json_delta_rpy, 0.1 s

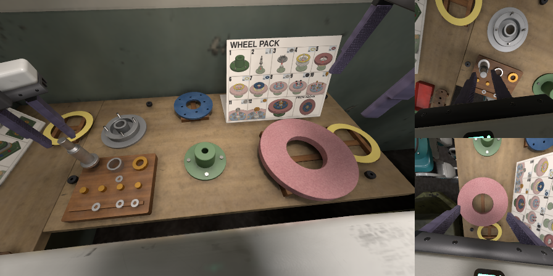R 370 -320 302, 0 0 -100, 99 -15 0, 128. L 393 340 185, -1 1 -100, 49 -87 -1, 40. Base. Head -5 54. Camera 143 -7 480, 58 -6 -81, -9 -100 0

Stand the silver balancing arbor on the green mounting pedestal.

{"left": {"position": {"x": -0.1, "y": 0.2, "z": -7.5}}}
